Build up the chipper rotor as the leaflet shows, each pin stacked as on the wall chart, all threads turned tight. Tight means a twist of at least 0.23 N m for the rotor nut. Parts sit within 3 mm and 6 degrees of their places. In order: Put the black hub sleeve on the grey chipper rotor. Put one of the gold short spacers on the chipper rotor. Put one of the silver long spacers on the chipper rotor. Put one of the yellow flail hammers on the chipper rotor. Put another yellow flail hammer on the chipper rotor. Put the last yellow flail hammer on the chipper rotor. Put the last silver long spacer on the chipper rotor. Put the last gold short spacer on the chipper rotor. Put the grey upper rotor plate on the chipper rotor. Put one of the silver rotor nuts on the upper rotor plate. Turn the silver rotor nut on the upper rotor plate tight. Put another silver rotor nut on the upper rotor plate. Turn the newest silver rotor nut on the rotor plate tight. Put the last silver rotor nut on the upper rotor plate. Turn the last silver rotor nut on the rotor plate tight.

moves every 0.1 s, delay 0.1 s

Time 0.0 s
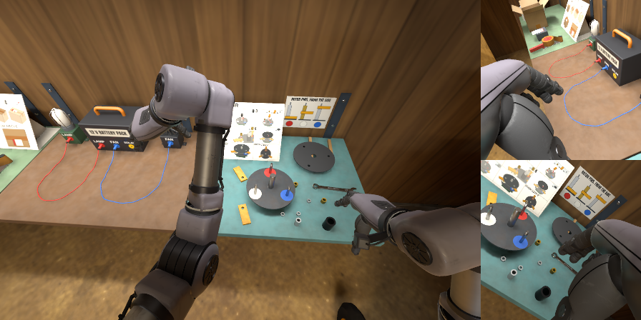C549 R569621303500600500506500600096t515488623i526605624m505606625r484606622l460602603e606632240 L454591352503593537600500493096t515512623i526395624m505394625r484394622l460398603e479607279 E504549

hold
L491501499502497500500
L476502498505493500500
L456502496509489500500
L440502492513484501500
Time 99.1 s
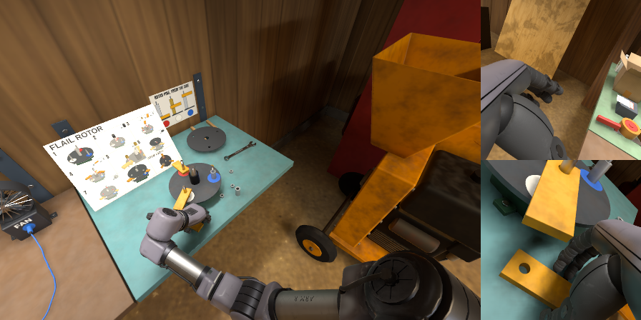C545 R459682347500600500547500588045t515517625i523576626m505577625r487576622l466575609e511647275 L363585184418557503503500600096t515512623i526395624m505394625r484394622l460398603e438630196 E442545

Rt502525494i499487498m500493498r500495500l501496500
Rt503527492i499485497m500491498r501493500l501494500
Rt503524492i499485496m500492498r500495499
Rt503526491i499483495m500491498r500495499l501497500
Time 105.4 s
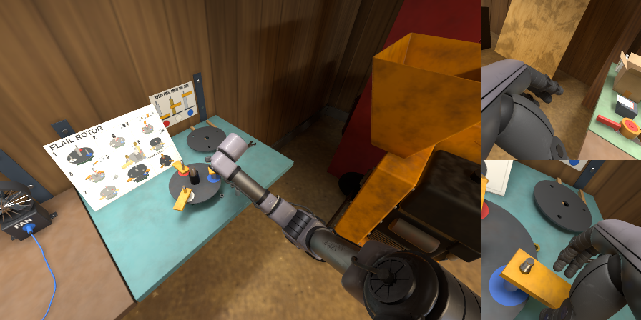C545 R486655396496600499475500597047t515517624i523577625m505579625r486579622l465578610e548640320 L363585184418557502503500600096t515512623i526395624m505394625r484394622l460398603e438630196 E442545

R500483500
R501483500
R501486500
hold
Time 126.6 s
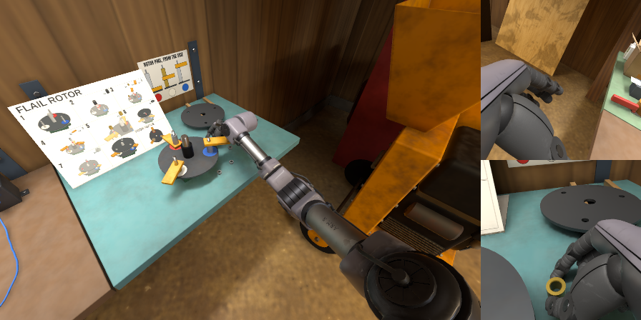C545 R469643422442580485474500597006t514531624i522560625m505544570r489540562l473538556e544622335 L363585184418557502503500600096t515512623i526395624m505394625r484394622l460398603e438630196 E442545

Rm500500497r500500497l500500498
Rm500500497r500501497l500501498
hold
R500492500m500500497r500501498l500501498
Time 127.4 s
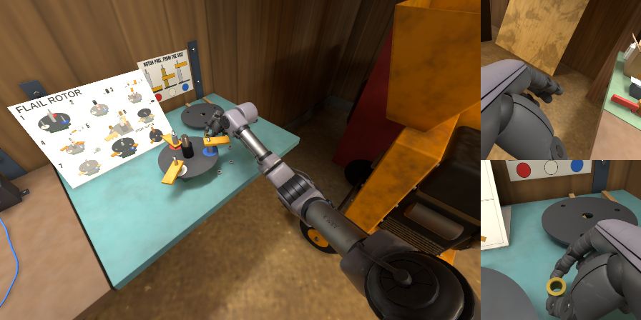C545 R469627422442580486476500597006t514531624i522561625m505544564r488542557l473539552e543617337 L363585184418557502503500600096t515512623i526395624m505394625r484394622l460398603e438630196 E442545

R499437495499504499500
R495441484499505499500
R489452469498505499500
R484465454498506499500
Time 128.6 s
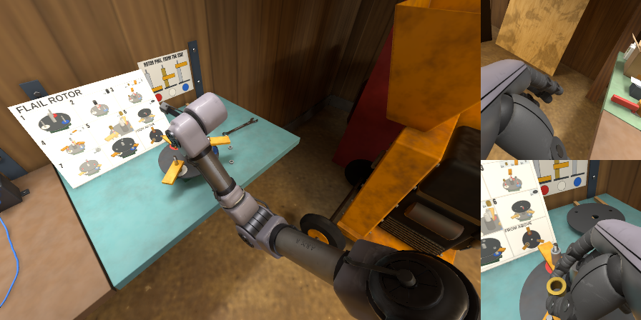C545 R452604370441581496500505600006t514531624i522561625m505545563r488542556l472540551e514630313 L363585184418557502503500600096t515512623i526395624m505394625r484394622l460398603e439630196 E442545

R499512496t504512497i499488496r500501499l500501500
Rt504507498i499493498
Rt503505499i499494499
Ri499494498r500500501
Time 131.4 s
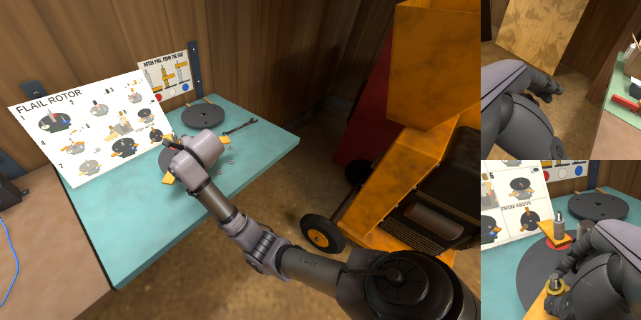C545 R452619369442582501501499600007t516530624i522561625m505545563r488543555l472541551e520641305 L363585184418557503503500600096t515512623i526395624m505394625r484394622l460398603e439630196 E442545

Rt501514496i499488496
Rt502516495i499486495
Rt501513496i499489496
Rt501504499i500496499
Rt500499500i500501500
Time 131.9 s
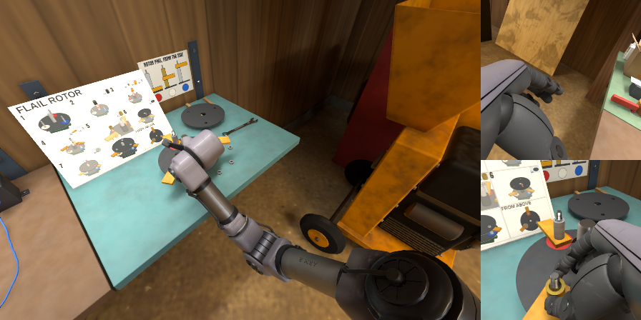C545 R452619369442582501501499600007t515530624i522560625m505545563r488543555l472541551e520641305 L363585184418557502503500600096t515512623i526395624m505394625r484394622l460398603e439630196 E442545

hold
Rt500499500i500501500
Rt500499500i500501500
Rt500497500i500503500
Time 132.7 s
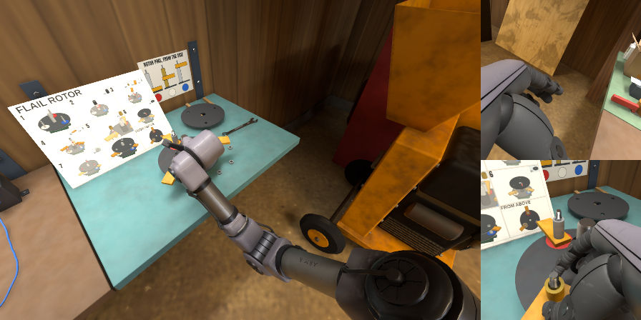C545 R452619369443582501501499600018t515523624i522569625m505544567r489541560l473539555e520641305 L363585184418557502503500600096t515512623i526395624m505394625r484394622l460398603e438630196 E442545

R506490500m500500506r500500504l500499503
R513480502r500500503l500500502
R523474509501498496500l500500501
R530473517502496492500
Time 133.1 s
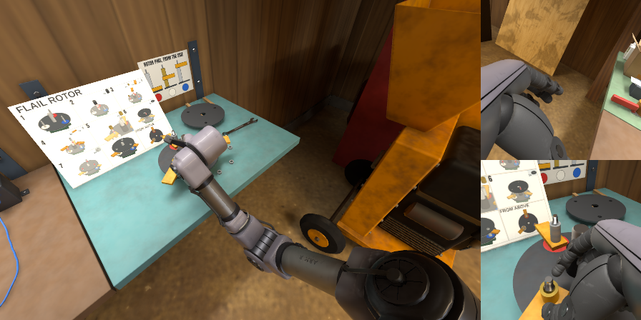C545 R456614369443582501500499600019t515523624i523570625m505544574r489540565l473538559e521638311 L363585184418557503503500600096t515512623i526395624m505394625r484394622l460398603e438630196 E442545

R537474525503495489500
R540476530504495486500
R540478531504495485500
R538478530504495486500
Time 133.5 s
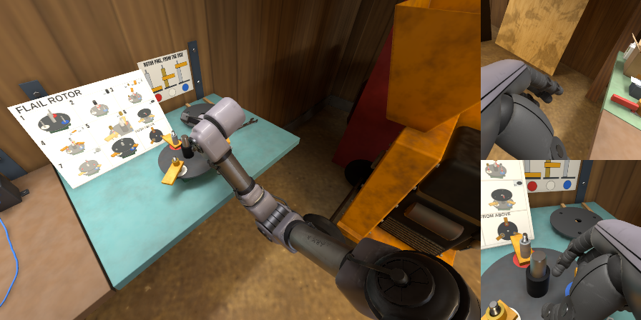C545 R472604381458591502493495600019t515523624i523570625m505544574r489540566l473538559e532627328 L363585184418557503503500600096t515512623i526395624m505394625r484394622l460398603e438630196 E442545

R530482525503496489500
R523487518502497492500
R512494509501498495500
R504498503
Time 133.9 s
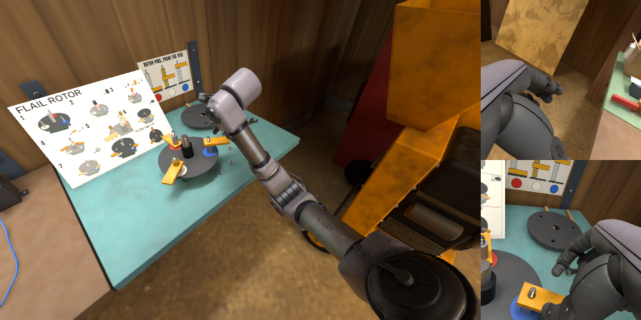C545 R485597390472596503486493599019t515523624i523570625m505544574r489540566l473538559e539620335 L363585184418557503503500600096t515512623i526395624m505394625r484394622l460398603e438630196 E442545

hold
hold
hold
hold
Rt504502501i500505501m500500501
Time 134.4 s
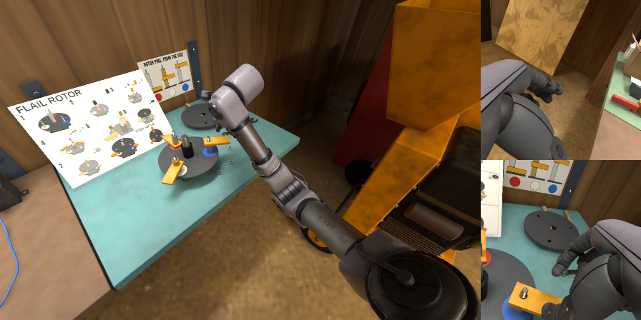C545 R485597390473596503486492599019t515523624i523570625m505544574r489540566l473538559e539619335 L363585184418557502503500600096t515512623i526395624m505394625r484394622l460398603e438630196 E442545

Rt528516498i502524500m500499515r500499507l500500502
Rt547536485i505548491m500529546r500508534l501499514
Rt545553468i506556479m500581544r497550553l496522540
Rt518559457i505545473m500601512r492594529l487566536
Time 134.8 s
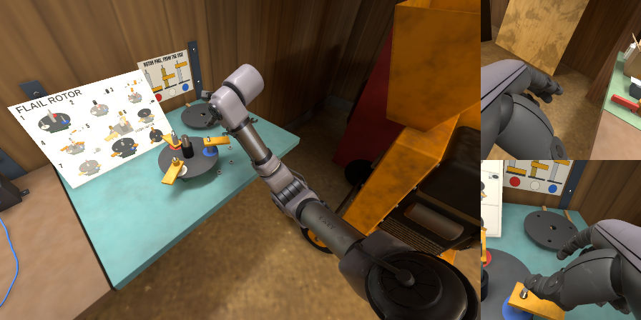C545 R485597390473596503486492599025t564556610i527618618m505575623r488552605l473538580e539619335 L363585184418557502503500600096t515512623i526395624m505394625r484394622l460398603e438630196 E442545

Rt493546466i503525480m500573484r492592494l483580509
Rm500529483r495553477l488556487
Rt492507496i500500501m500505495
Rt497494505i497477520m500480512r500496503l499503498
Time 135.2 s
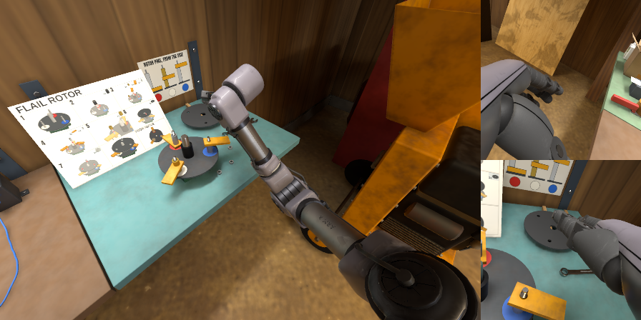C545 R485597390473596503486492599029t559601577i530642599m505647608r480643600l457617590e539619335 L363585184418557503503500600096t515512623i526395624m505394625r484394622l460398603e438630196 E442545

Rt494479511i494445530m500433515r504456521l505479512
Rt483466511i492424523m500405482r508412504l513439508
Rt471457502i493431506m500426456r507412464l515427480
Rt472464495m500468458r504448449l510448460
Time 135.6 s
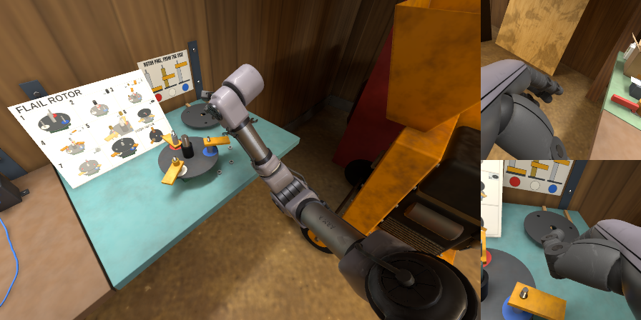C545 R485597390473596503486492599000t541568588i522565629m505550597r488554603l470556596e539619335 L363585184418557502503500600096t515512623i526395624m505394625r484394622l460398603e438630196 E442545

Rt481477495
Rt491492495i500499500m500498493r500498490
Rt492495494m500500495r500500495l500499494
Rl500500496 B499498503
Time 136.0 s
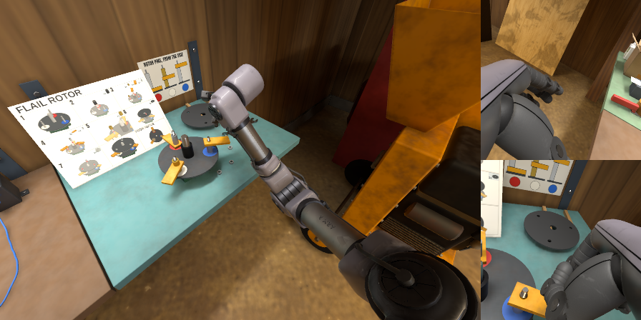C545 R485597390473596503486492599000t530547586i520538621m505543576r489540569l473537563e539619335 L363585184418557502503500600096t515512623i526395624m505394625r484394622l460398603e438630196 E442545

Ri501510504l500501497 B496492513
Rt492496496 B491482526
Rt492496495i501511504 B486472540
Rt496498497i500503501 B483464551
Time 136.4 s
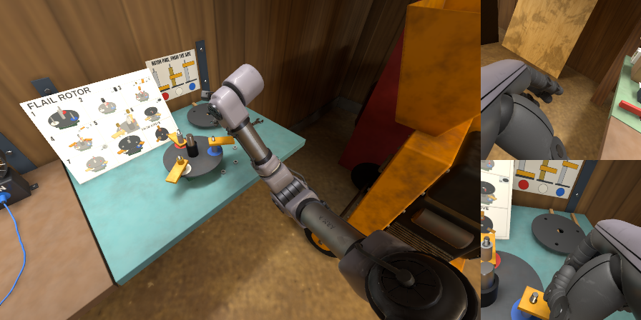C545 R485597390473596503486492599000t523543582i520547624m505544574r489540566l473538560e539619335 L363585184418557503503500600096t515512623i526395624m505394625r484394622l460398603e439630196 E442545

Rt499500498 B480458561
Rt499501499i500499500 B478452569
B476448575
B476448575
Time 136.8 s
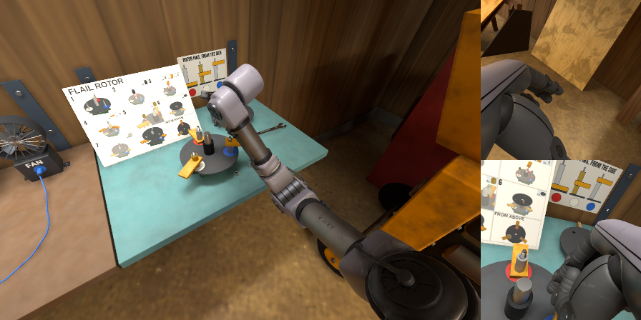C545 R485597390473596503486493599000t522543581i520546624m505544574r489540566l473538560e538619335 L363585184418557503503500600096t515512623i526395624m505394625r484394622l460398603e438630196 E442545

Ri500501500 B476447576
Rt499501500 B478450572
Ri500499500 B480455566
B482461557
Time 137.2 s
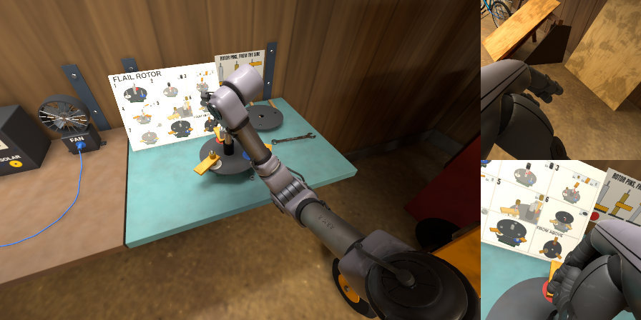C545 R485597390473596503486493599000t521544580i520547624m505544574r489540566l473538560e538619335 L363585184418557503503500600096t515512623i526395624m505394625r484394622l460398603e438630196 E442545

Ri500499500 B484469546
Ri500501500 B485479535
B489489522
hold
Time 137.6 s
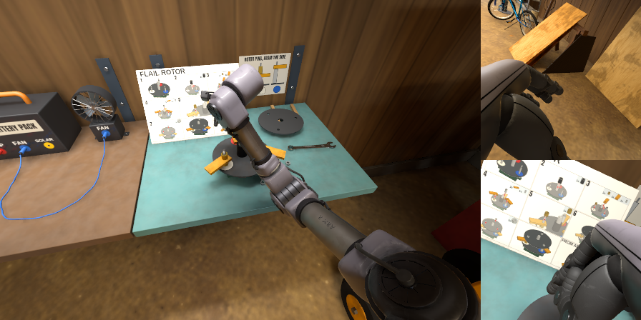C545 R485597390473596503486493599000t521544580i520545624m505544574r489540566l473538560e538619335 L363585184418557503503500600096t515512623i526395624m505394625r484394622l460398603e438630196 E442545

hold
hold
hold
hold
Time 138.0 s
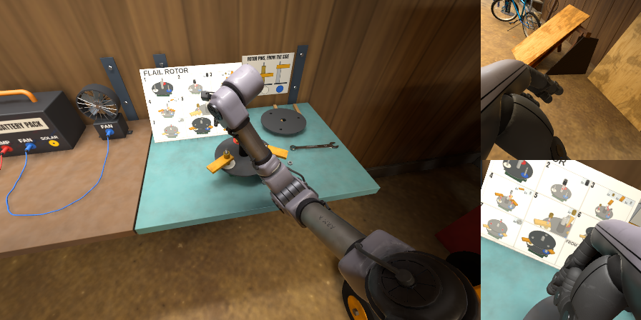C545 R485597390473596503486492599000t521544580i520545624m505544574r489540566l473538560e539619335 L363585184418557503503500600096t515512623i526395624m505394625r484394622l460398603e439630196 E442545

hold
hold
hold
hold
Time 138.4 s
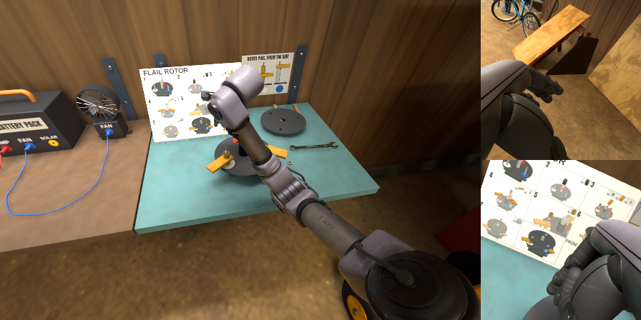C545 R485597390473596503486492599000t521544580i520545624m505544574r489540566l473538560e539619335 L363585184418557502503500600096t515512623i526395624m505394625r484394622l460398603e439630196 E442545

R512501509500499497500
R525502520501497495500
R537502531501496493500
R545503537502496491500
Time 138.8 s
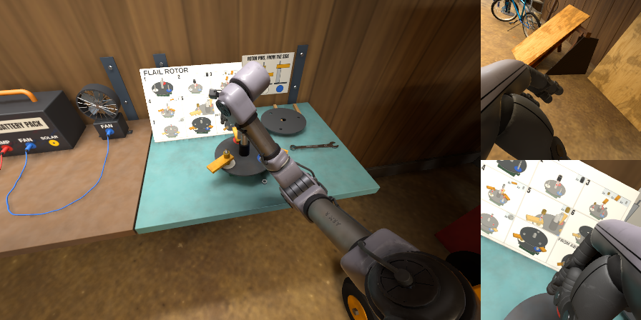C545 R494598398480598503482493598000t521544580i520545624m505544574r489540566l473538560e551615340 L363585184418557503503500600096t515512623i526395624m505394625r484394622l460398603e438630196 E442545

R548503539502496491500
R548504538502496492500
R548504538502497492500
R549504539502498493500
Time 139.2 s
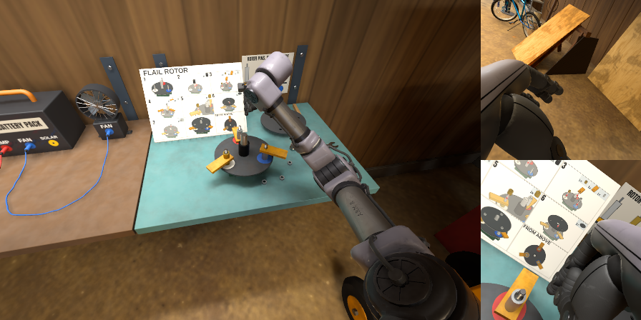C545 R515599415492600505475493597000t521544580i520545624m505544574r489540566l473538560e572604344 L363585184418557503503500600096t515512623i526395624m505394625r484394622l460398603e438630196 E442545

R548504539502498494500
R549503540502499494500
R548505539503499495500
R546509538504500495500
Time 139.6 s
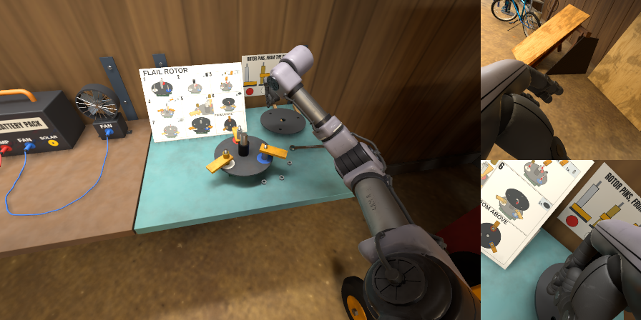C545 R536601431501600507472493596000t521544580i520545624m505544574r489540566l473538560e581596344 L363585184418557503503500600096t515512623i526395624m505394625r484394622l460398603e438630196 E442545

R542523534503500495500
R532538527502500497500
R519553516502500498500
R508558506
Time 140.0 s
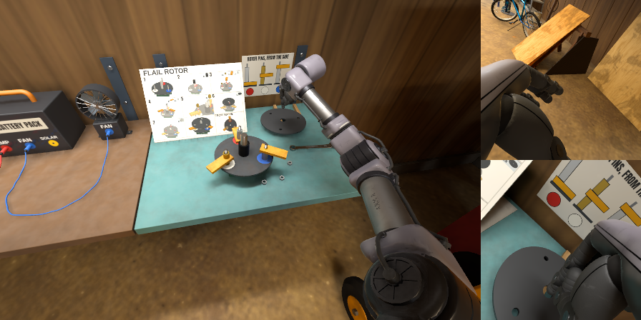C545 R551615443505599510472492596000t521544580i520545624m505544574r489540566l473538560e586595343 L363585184418557503503500600096t515512623i526395624m505394625r484394622l460398603e438630196 E442545

R502552501
R500539500
R499522500
hold
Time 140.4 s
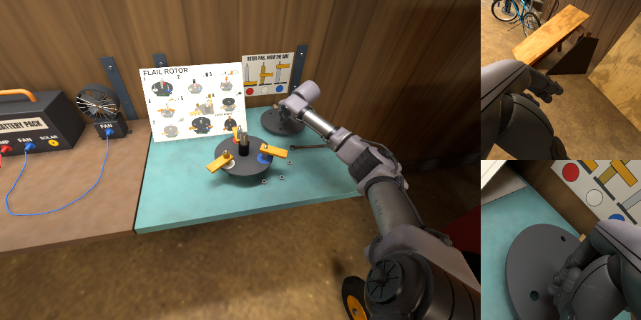C545 R551632443506599511472491596000t521544580i520545624m505544574r489540566l473538560e590599341 L363585184418557503503500600096t515512623i526395624m505394625r484394622l460398603e438630196 E442545

hold
hold
R499506500
R499513501
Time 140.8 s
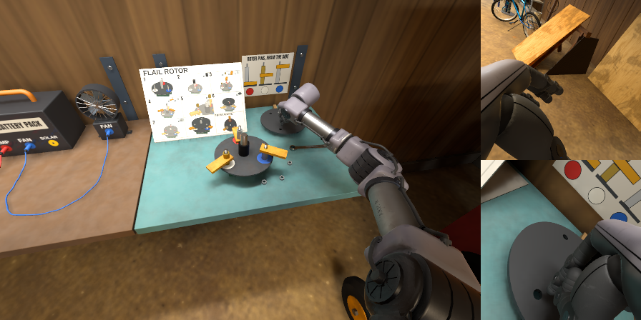C545 R551633443506599511472491596000t521544580i520545624m505544574r489540566l473538560e589599341 L363585184418557502503500600096t515512623i526395624m505394625r484394622l460398603e438630196 E442545

R498515501
R498512500
R499509500
R499506501501500500500
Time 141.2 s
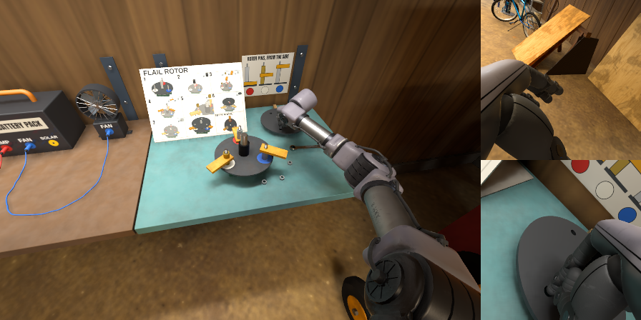C545 R550638443506599511472491596000t521544580i520545624m505544574r489540566l473538560e588603340 L363585184418557502503500600096t515512623i526395624m505394625r484394622l460398603e438630196 E442545

R496503503502499500500
R492501504502498501500i500502501
R490500505503497502500i500505502
R490500506503497502500i500503501
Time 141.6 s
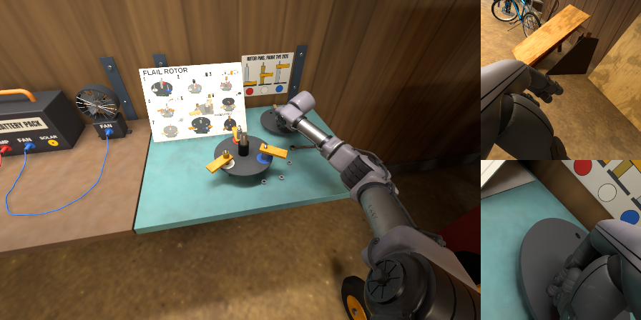C545 R548639445504599514470488594000t521544580i520543623m505544574r489540566l473538560e585605340 L363585184418557502503500600096t515512623i526395624m505394625r484394622l460398603e438630196 E442545

R491501506503497501500i500505502
R491501507503496501500
R492500508503496501500i501509503
R493500508503497501500
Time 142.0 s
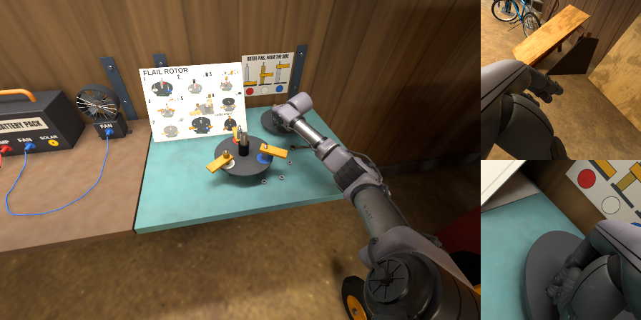C545 R544639448502598518465484592000t521544580i520543623m505544574r489540566l473538560e581607341 L363585184418557502503500600096t515512623i526395624m505394625r484394622l460398603e438630196 E442545

R496500506
Ri501507502
R501500501501500500500
hold
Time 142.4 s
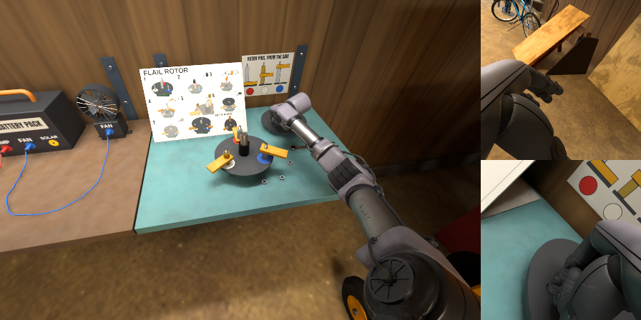C545 R543639449501598520464482591000t521544580i520545624m505544574r489540566l473538560e579608341 L363585184418557502503500600096t515512623i526395624m505394625r484394622l460398603e439630196 E442545

Ri501508503
R501500502
R498500505501499501500i501508503
R496501508503497501500i501508502
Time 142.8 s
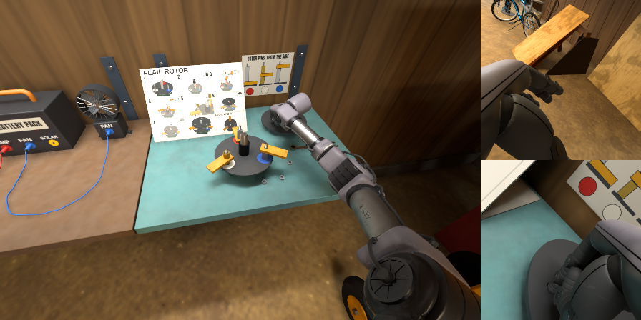C545 R542639450500598521463481591000t521544580i520547624m505544574r489540566l473538560e578608341 L363585184418557502503500600096t515512623i526395624m505394625r484394622l460398603e438630196 E442545

R495501510504496501500
R495500511504496502500i501506502
R495500512503496502500i500506502
R496500511503497501500
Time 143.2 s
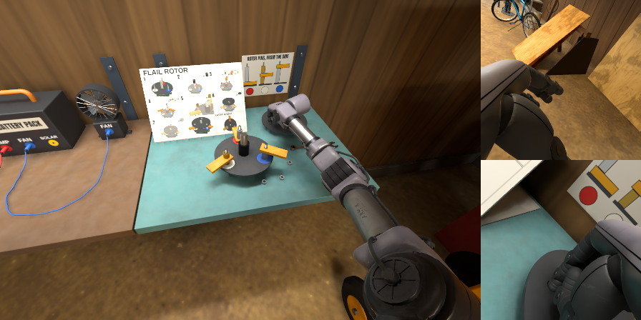C545 R540639454496597525458476587000t521544580i521549625m505544574r489540566l473538560e572608343 L363585184418557502503500600096t515512623i526395624m505394625r484394622l460398603e438630196 E442545

R497500507502498501500
Ri500504502
R500500501501500500500
hold
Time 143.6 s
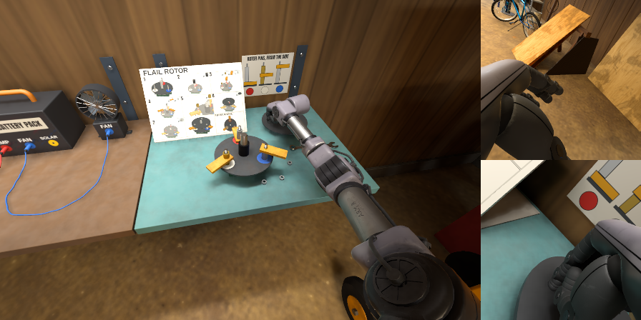C545 R539639456495596527457473586000t521544580i521550625m505544574r489540566l473538560e569608343 L363585184418557502503500600096t515512623i526395624m505394625r484394622l460398603e438630196 E442545

hold
R500488500500499499500i500503501
R500478498500496497500i500502501
R502475494500484490500i500499499
